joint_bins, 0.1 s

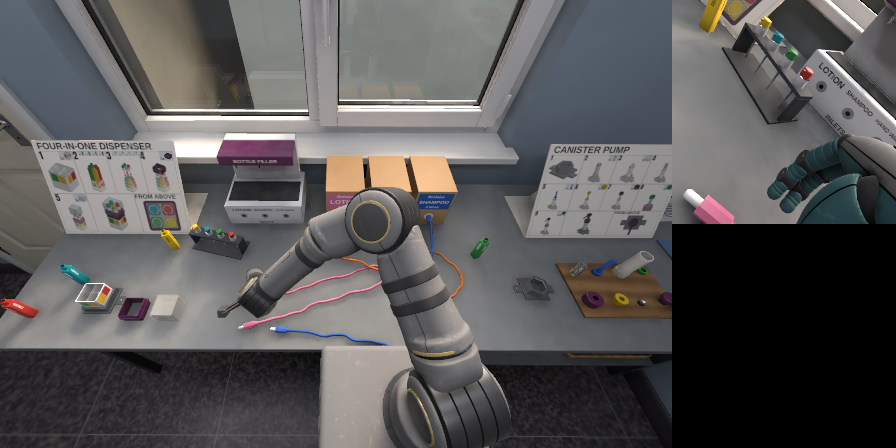R joints -17 55 46 113 -116 49 132, 342 377 56, -3 14 -99, 97 24 1, 30, tips 13 18 105, 20 61 105, 6 61 105. Torso joints 588. Base. Head 0 52. Camera 15 160 773, 62 0 -79, 0 -100 0

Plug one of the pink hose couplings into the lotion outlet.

128 128 128 128 128 128 128 96 128 128 128 128 128 128 128 128 128 128 128 128 128 128 128
